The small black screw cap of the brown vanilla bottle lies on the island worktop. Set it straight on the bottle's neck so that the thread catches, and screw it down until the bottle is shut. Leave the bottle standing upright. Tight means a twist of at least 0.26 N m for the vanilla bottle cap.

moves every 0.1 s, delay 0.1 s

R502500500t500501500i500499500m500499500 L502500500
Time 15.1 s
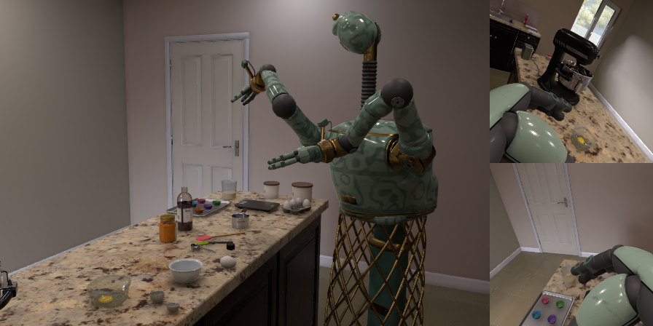C509 R494506678425560528539505592081t513490603i518589604m503590605e531509599 L523545560415532541543498590081t513510603i518411604m503411605e593499529

R503503499498502501500t500509501i500491501m500491500
R503509498494506503500t500512501i500486501m500488500
R504518496487512507500t500514501i500487501m500488500
R505528495481519510500t500512500i500489500m500488500
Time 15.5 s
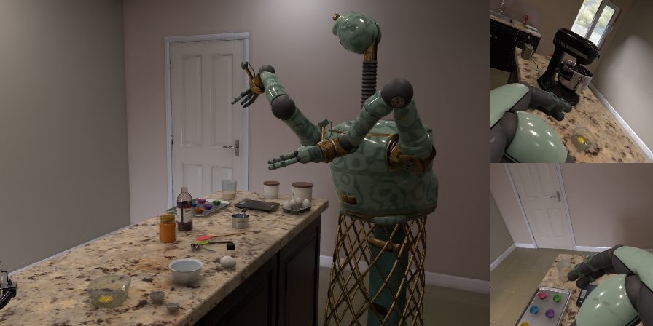C509 R494510678425559529545513589067t513500605i518577606m503580605e530510598 L523545560415532541543498590081t513510603i518411604m503411605e594499529

R507534495478524511500t500505500i500498500m500498500
R509536495477527512500t501519498i500488499m500493499
R511536495478530512500t500503500i500499500m500499500
R512535496480531511500t501518497i500488498m500491499
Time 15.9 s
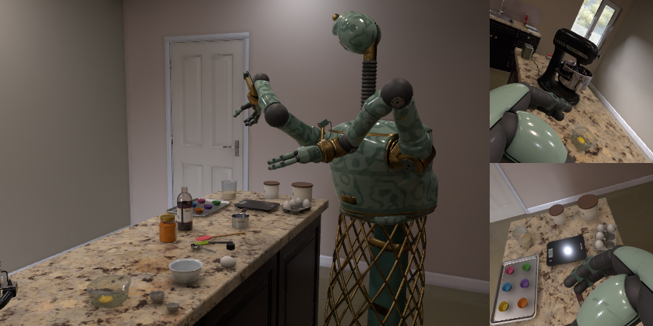C509 R497525676427557538567548556042t513515604i518566605m503571605e525516598 L523545560415533541543498590081t513510603i518411604m503411605e593499529

R513535496481532510500t500495500i500502500m500498500
R514535496481533509500i500503500
R514534496483534508500e486516510
R514534496484534508500
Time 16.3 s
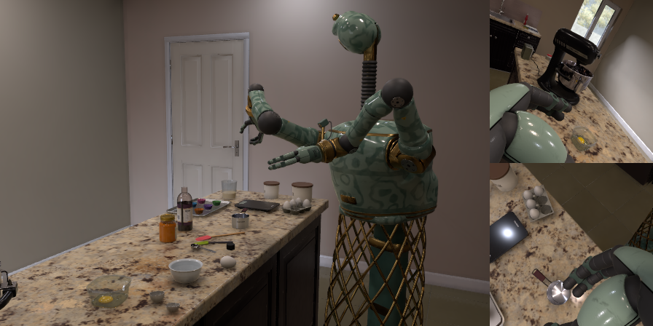C509 R502541675443561555574568502042t513513604i518567605m503568605e520522601 L523545560415532541543498590081t513510603i518411604m503411605e594499529

R514535496484534507500
R514534495484535506500
R513533494484535506500e493503510
R512533493485535506500e494501511
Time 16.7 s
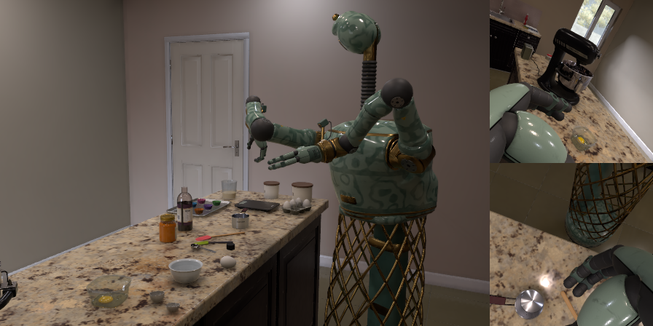C509 R509557673469571563553568450045t513511604i518568605m503568605e515527605 L523545560415533541543498590081t513510603i518411604m503411605e594499529

R510533492485535505500e495496513
R508533491484535505500e495494515
R506532490483534505500e492501518
R504531490483534505500e493499519
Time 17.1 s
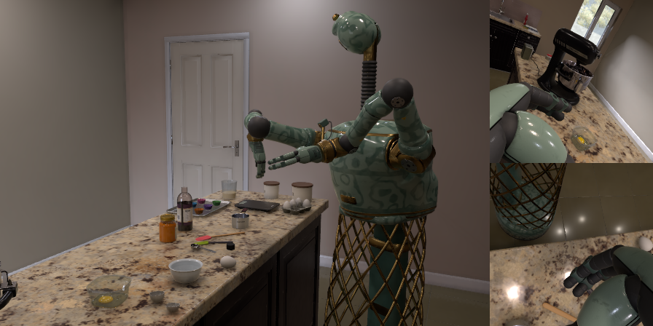C509 R513573669495584554510554417045t513511604i518568605m503568605e512526611 L523545560415532541543498590081t513510603i518411604m503411605e594499529

R502530489483534506500e495494520
R500529488483534506500e495496521
R497527488483534506500e495501522
R495525487482534506500
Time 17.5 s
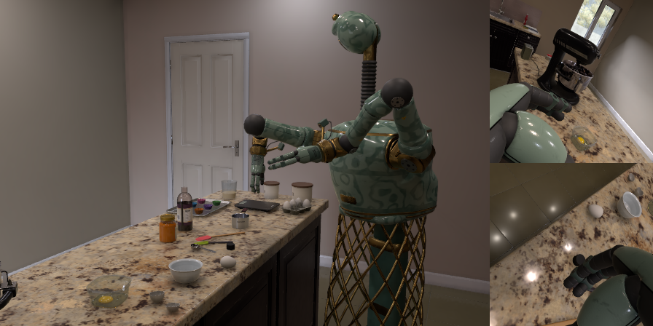C509 R513587663510596528460530413045t513511604i518568605m503568605e509525621 L523545560415532541543498590081t513510603i518411604m503411605e594499529

R493524487482533506500
R491522488482533506500
R490520488483534506500
R489518488483534506500
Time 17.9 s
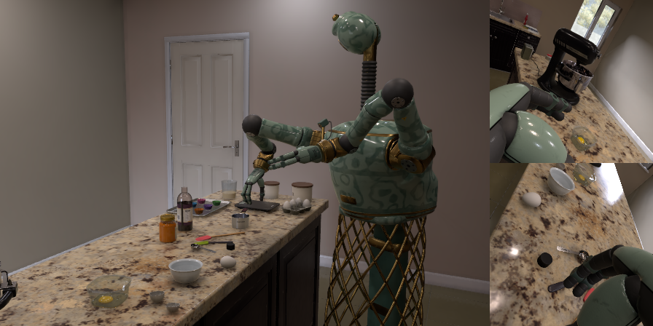C509 R509598656507600495419503442045t513511604i518568605m503568605e508526632 L523545560415532541543498590081t513510603i518411604m503411605e594499529

R489516488482533505500
R489515489482533503500
R489514489482533502500
R490513488482533501500
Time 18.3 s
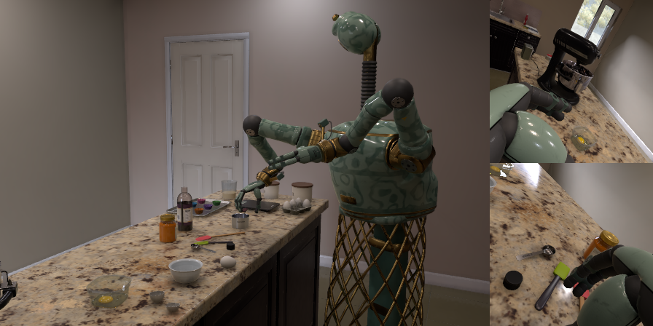C509 R503605650492594467401488492045t513511604i518568605m503568605e508527643 L523545560415532541543498590081t513510603i518411604m503411605e594499529

R491511487482532499500
R493510487482531497500
R495508490485524497500
R497504493490516498500
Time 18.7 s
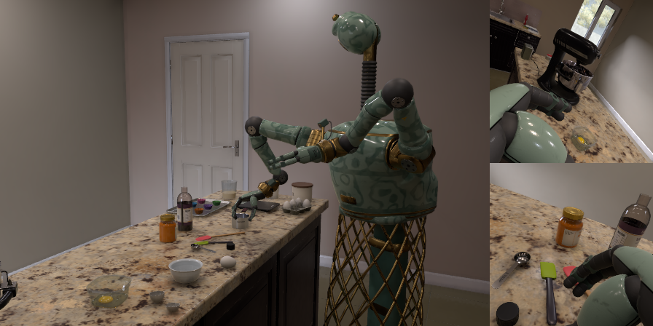C509 R498610644474583451409496542045t513511604i518568605m503568605e510528652 L523545560415532541543498590081t513510603i518411604m503411605e594499529

R499502496495508499500
hold
R502500500500500500500
hold
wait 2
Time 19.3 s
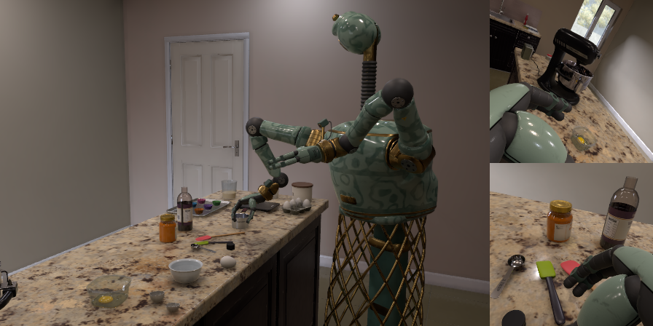C509 R497611643470580448414500551045t513511604i518568605m503568605e511529654 L523545560415532541543498590081t513510603i518411604m503411605e594499529

hold
R502499500
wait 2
R502500499
R499504495
R495510490
R489518481
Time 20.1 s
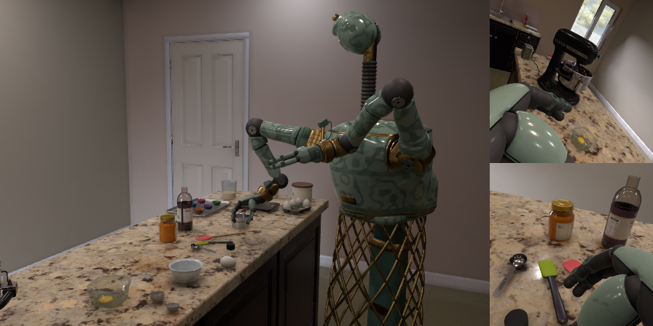C509 R496612641469580448414500551045t513511604i518568605m503568605e511530654 L523545560415532541543498590081t513510603i518411604m503411605e594499529

R485525474
R486526476e494525491
R489524481
R494519488
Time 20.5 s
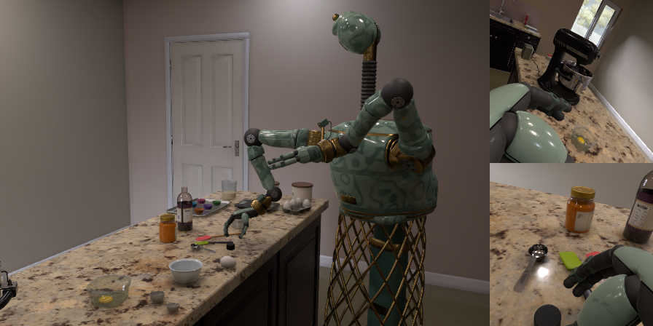C509 R490623631469580448414500551045t513511604i518568605m503568605e509539653 L523545560415533541543498590081t513510603i518411604m503411605e594499529

R499514495
R501509499
R502505500
hold
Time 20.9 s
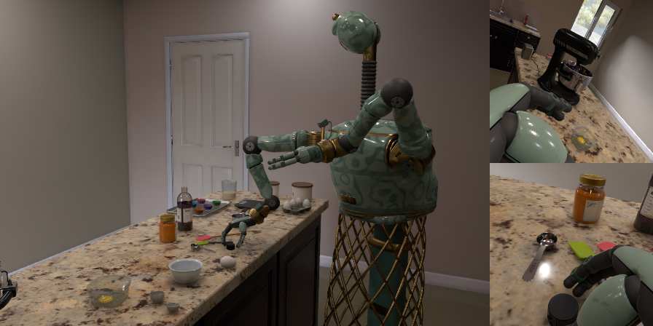C509 R488629629469580448414500551045t513511604i518568605m503568605e508545650 L523545560415533541543498590081t513510603i518411604m503411605e594499529

R501500500
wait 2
Rt500505500i500496500m500496500
Ri500495500
Rt500505500i500495500m500495500
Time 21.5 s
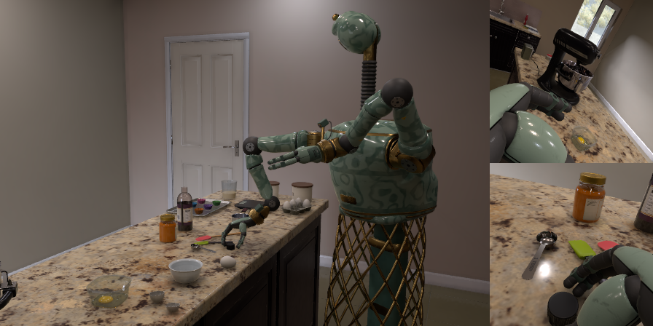C509 R488629629470580448414500551043t513512604i518567605m503568605e508546649 L523545560415532541543498590081t513510603i518411604m503411605e594499529

Rt500504500i500495500m500496500
Rt500503500i500495500m500496500
Rt500503500i500495500m500496500
Rt499503500i500495500m500496500
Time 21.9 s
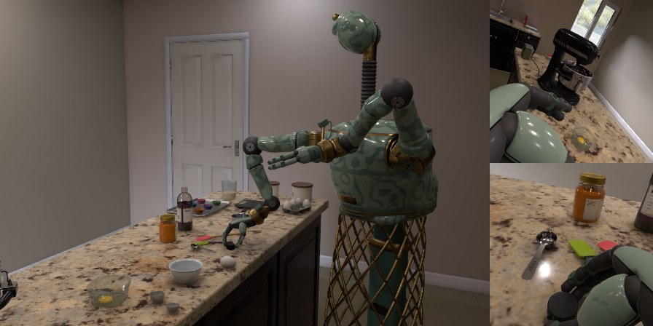C509 R489629629469580448414500551031t513517604i518560605m504562605e508546650 L523545560415532541543498590081t513510603i518411604m503411605e594499529

Rt499503500i500495500m500496500
Rt500501500i500497500m500496500
Rt500499500i500501500m500496500
Ri500501500m500496500
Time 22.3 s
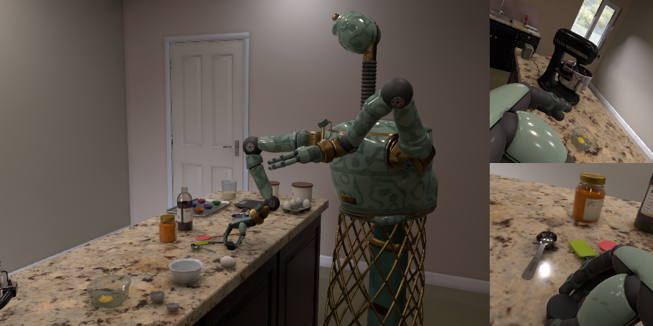C509 R489629629469580448414500551026t512519604i518556606m504557605e508546650 L523545560415532541543498590081t513510603i518411604m503411605e594499529

Rt500502500i500498500m500501500
Rt500507499i500495499m500500499
hold
Rt500505499m500499500
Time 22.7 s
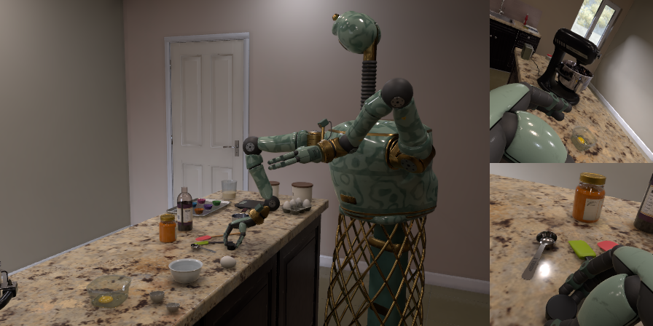C509 R489629629469580448414500551025t513518604i518556606m503556605e508546650 L523545560415532541543498590081t513510603i518411604m503411605e594499529

Rt501505499m500498500
Rt501506499i500495499
hold
hold
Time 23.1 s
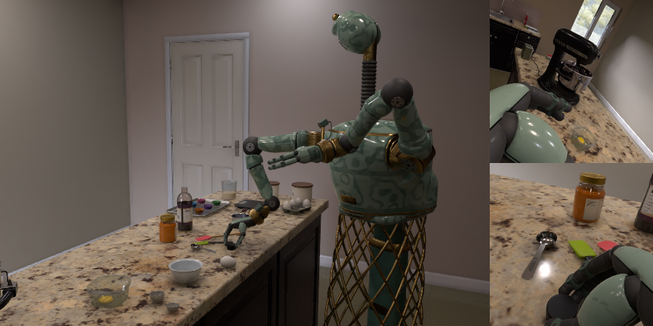C509 R489629629469580448414500551024t513519604i518556605m503556605e508546650 L523545560415532541543498590081t513510603i518411604m503411605e594499529

R501497499500501501500i499495499
R501493500500502501500t501507499
R501485501500504500500
R500477503500506500500
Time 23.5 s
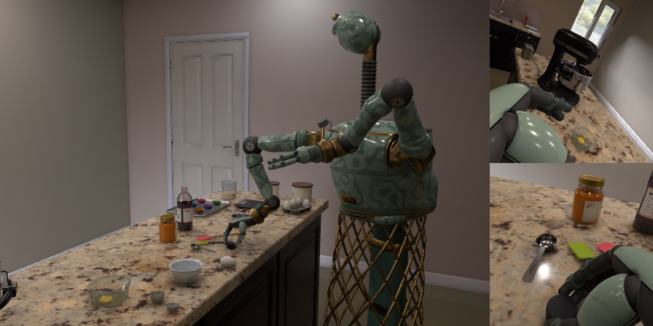C509 R488628629468580449415500552024t513519604i518555606m503556605e508545650 L523545560415532541543498590081t513510603i518411604m503411605e594499529

R496470510500507500500
R491467519500509500500i500494498m500498499
R488470525500512501500t500508498
R486474528500515501500
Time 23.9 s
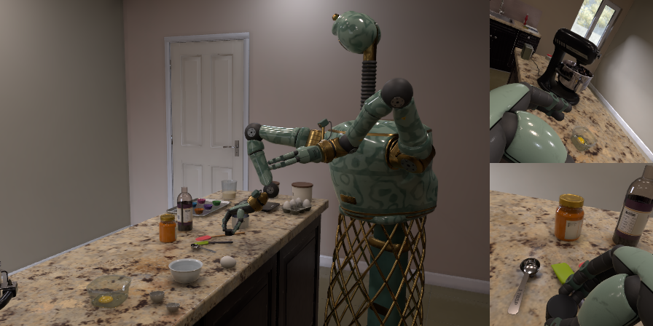C509 R486615634463580453421501562024t513519604i518555606m503556605e510532655 L523545560415532541543498590081t513510603i518411604m503411605e594499529

R483476532500515501500
R480476536501515501500
R479475537501514500500
R479475538500514500500
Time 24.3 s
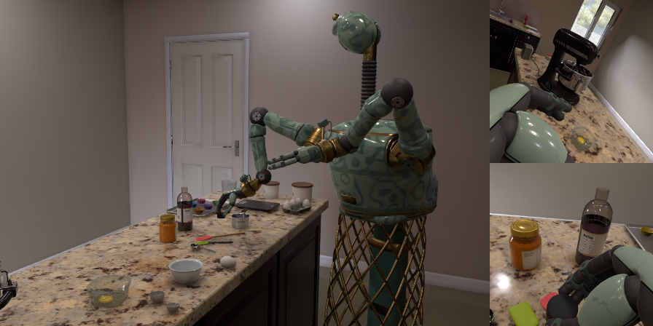C509 R478605649453580462437500578023t512520604i518555605m503556605e515519655 L523545560415532541543498590081t513510603i518411604m503411605e594499529

R479475538500514501500
R480475538501514501500
R480475538501514501500
R479475537501513501500
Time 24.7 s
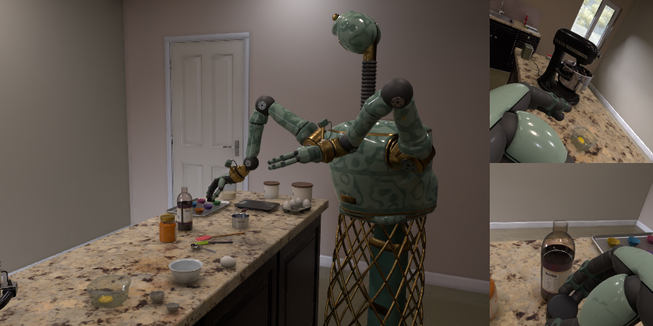C509 R467594666447580472455501589023t512520604i518555605m503556605e520509654 L523545560415532541543498590081t513510603i518411604m503411605e594499529

R480476535501513500500
R482479532501512500500
R487484523500508501500
R493490514500505501500
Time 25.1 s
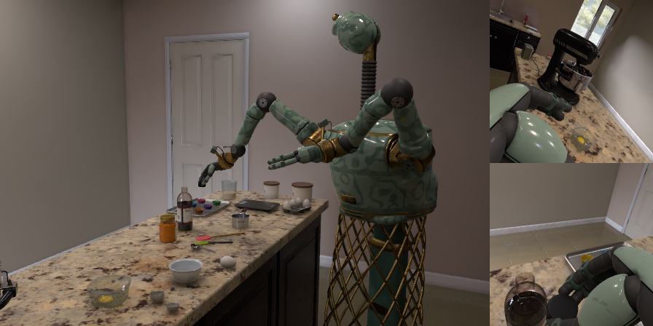C509 R458584682442580484473500596023t512520604i518555605m503556605e520507650 L523545560415532541543498590081t513510603i518411604m503411605e594499529

R499495506
R501498501501501500500
R502499500
hold
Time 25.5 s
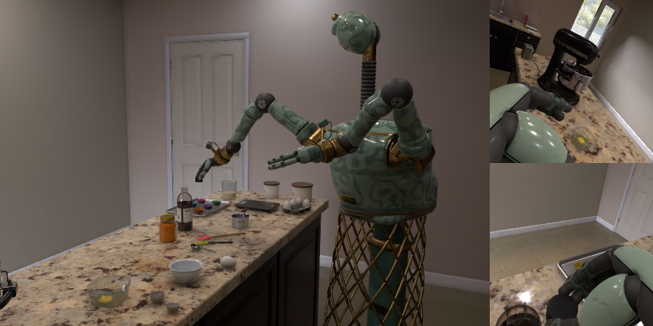C509 R455581686441580486478500597023t512520604i518555605m503556605e519507649 L523545560415532541543498590081t513510603i518411604m503411605e594499529

hold
hold
R494500498
R486500497
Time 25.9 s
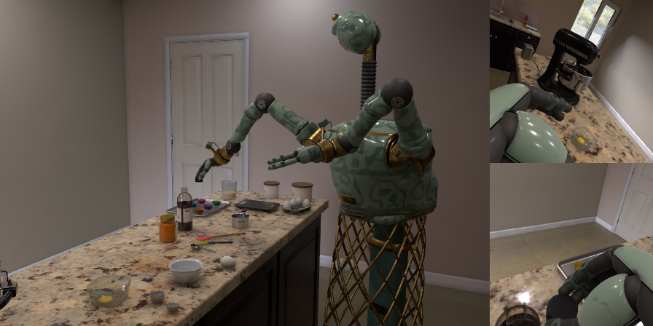C509 R455581686441580487478500598023t512520604i518555605m503556605e519507649 L523545560415532541543498590081t513510603i518411604m503411605e594499529

R478501496
R474502495
R479504495
R488506496
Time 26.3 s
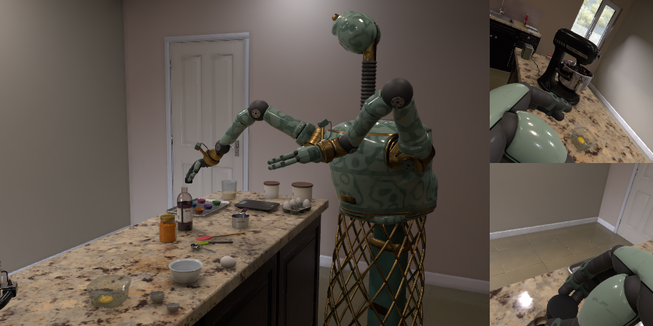C509 R444582684441580487478500597023t512520604i518555605m503556605e513514644 L523545560415533541543498590081t513510603i518411604m503411605e594499529

R496505499
R501504500t502508499
hold
hold
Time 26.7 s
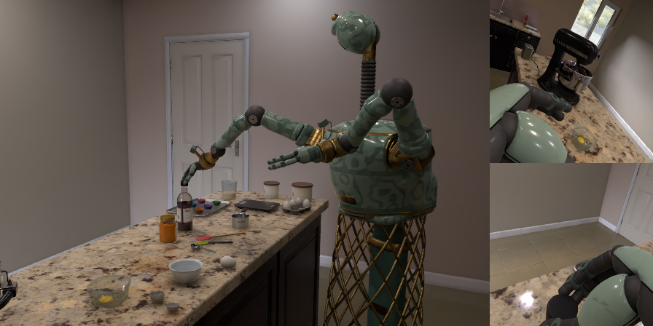C509 R442585684441580487478500598023t513519604i518555605m503556605e511518643 L523545560415532541543498590081t513510603i518411604m503411605e594499529

hold
hold
hold
hold
R503499500
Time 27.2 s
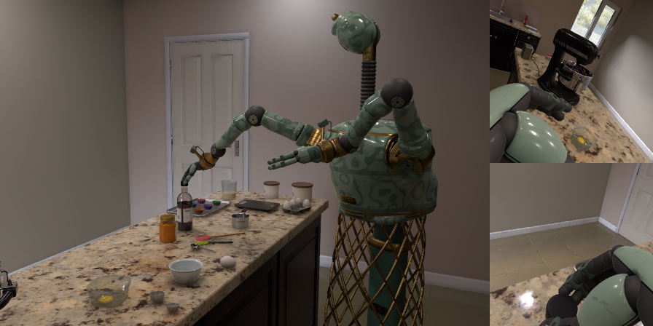C509 R441585684441580487478500597023t513519604i518555605m503556605e511518642 L523545560415532541543498590081t513510603i518411604m503411605e594499529

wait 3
R503500499t500507499
R503501500
R503503500
R503504500t500507499i499495499
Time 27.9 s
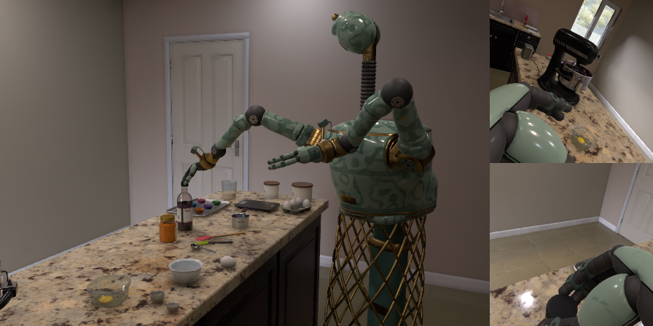C509 R442585684441580487478500598024t513519605i518555605m503555605e511518643 L523545560415532541543498590081t513510603i518411604m503411605e594499529

R502504500i499496499
R502505500
R503506500
R502505500
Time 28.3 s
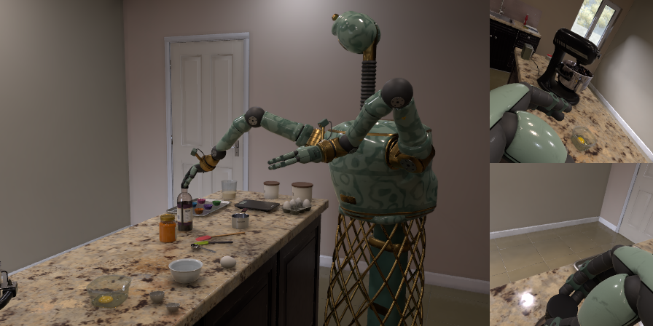C509 R442587684441580487478500597024t513519605i517556605m503556605e510520643 L523545560415532541543498590081t513510603i518411604m503411605e594499529

R502502499
R503500499
hold
hold
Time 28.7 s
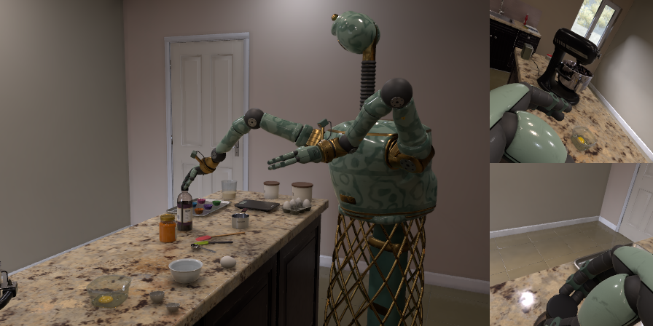C509 R442589684441580487478500598024t513519605i517556605m503555605e510521643 L523545560415533541543498590081t513510603i518411604m503411605e594499529

R502499500500500501500t499506499m500499500 L503501499499499498500t500499501i500501501m500502500
R502499500500500502500t500503500i500498500 L504502499499498495500t500490501i500510501m500510500
R503499500499500502500t500499500i500501500m500501500 L506503498498498491500t500488501i500512501m500512500
R503499500499500502500t500498500i500502500m500502500 L508505496496497487500t500486501i500511500m500512500
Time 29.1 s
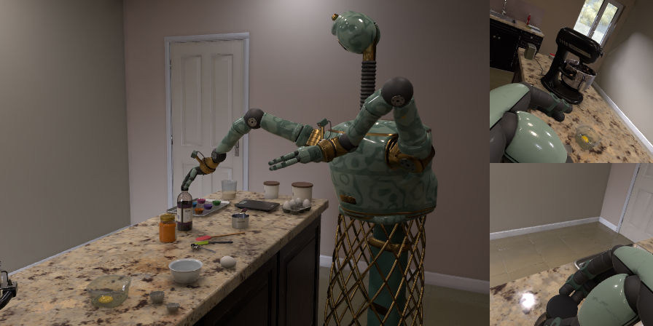C509 R442589684440579487478500598024t513519605i517556605m503556605e510521644 L524546560415536539541497591080t513507604i518415605m503414605e595498530

R503499500499500503500t500497500i500503500m500503500 L509506495495496485500t500488500i500510500m500512500
R503500499499500504500t500496500i500504500m500504500 L509506496495496484500t500496500i500502500m500502500
R504501499500501504500t500492499i500510499m500509500 L509507496496496484500t501482498i500512499m500506499
R506502500500501504500t500485499i500518499m500517500 L509507495496495484500t500496500i500503500m500505500
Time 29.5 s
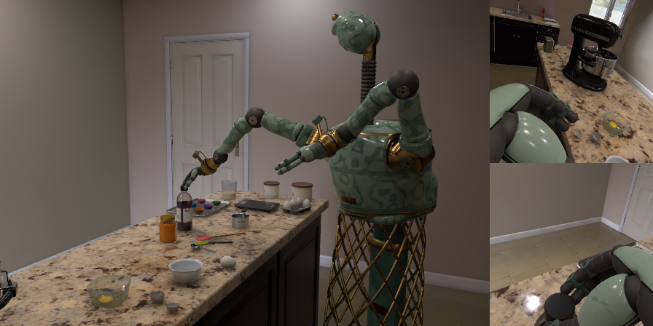C509 R442589684437576485478500598031t513516605i517560606m503559605e511520646 L527549558424556532535494593053t513493605i518428606m503428605e599493534

R507504500500502506500t500479500i500523500m500523501 L508507495495495483500i500500499m500502500
R509507499499504508500t500480499i500518500m500523500 L508507496495496483500i500499500m500502500
R509510499499505510500i500510499 L508507496496496484500m500501500
R507511498499505512500i500505499 L509507495496495484500
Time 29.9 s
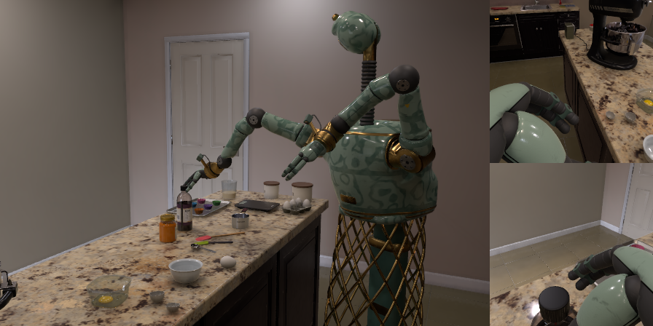C509 R444591684430570488482499598077t512495605i518584606m503583606e511521649 L531553556439576523527493596044t513488605i518431605m504431605e600490539

R505512498499505513500 L509507495495495483500t500501500
R503513499499505513500 L508508496495496483500
R501514499498505513500 L508508496495496484500
R500514499498505512500 L508508495495496484500
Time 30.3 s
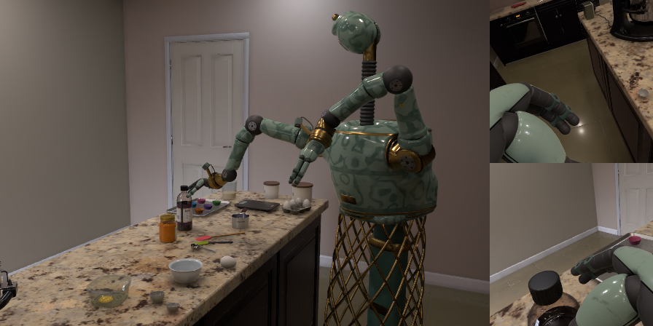C509 R445596683417555493490498599081t513490603i518589604m503590605e510528652 L534557553459590514518494598044t513489605i518432605m504432605e597491541

R500514499499506512500 L508508495496496484500
R500514499499506512500 L508508495496495484500
R500513499499504511500 L508508495496496485500
R500511499499503510500 L508507496496497486500
